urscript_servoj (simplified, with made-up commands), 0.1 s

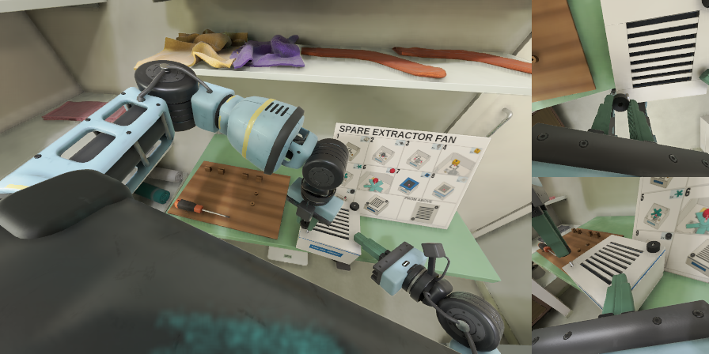R joints 4 23 -9 130 -122 55 -33, 392 -115 961, 56 75 -36, 80 -60 0, 0. L joints 110 18 -105 111 93 -76 77, 363 28 992, -1 0 -100, -26 -97 0, 24. Torso joints 496. Base. Camera 114 32 1419, 61 27 -74, 41 -91 0
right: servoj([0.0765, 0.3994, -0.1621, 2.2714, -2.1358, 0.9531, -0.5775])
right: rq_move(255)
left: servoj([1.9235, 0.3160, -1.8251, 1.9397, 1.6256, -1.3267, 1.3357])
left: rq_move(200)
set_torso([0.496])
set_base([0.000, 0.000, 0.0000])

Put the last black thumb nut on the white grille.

right: servoj([0.0800, 0.3991, -0.1664, 2.2663, -2.1449, 0.9632, -0.5717])
left: servoj([1.9229, 0.2816, -1.8141, 1.9104, 1.6340, -1.3324, 1.4280])
left: rq_move(255)
